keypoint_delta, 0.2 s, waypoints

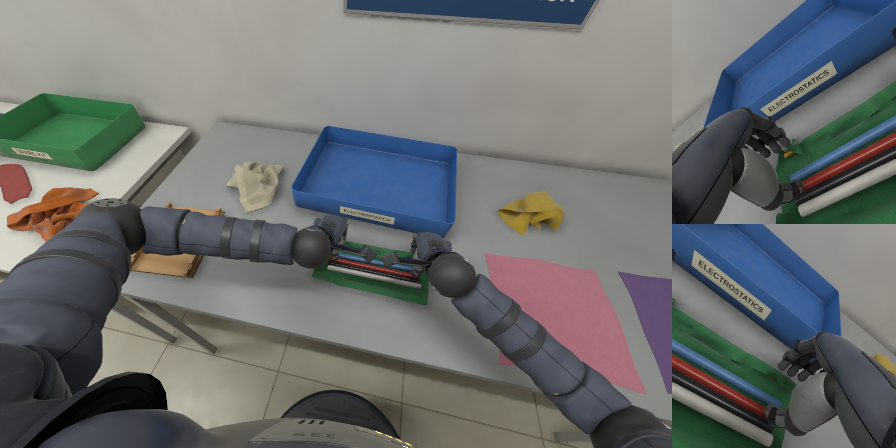R 197 589 344, -2 99 15, 21 -14 97, 45, tips 15 17 124, 21 77 125, 4 77 125, -13 78 122, -28 80 110. L 7 588 386, 8 99 12, -22 13 -97, 44, tips 15 -17 124, 21 -76 126, 4 -76 126, -12 -77 122, -27 -79 109. Base. Head 10 52. Camera 641, 0 79 61, 100 0 0

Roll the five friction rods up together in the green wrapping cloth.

R496503481501502501504495513t500496500i500504500m500503500r500504500l500503500 L495503480501501503503495512t500503500i500497500m500497500r500497500l500497500 B500500500 E500500
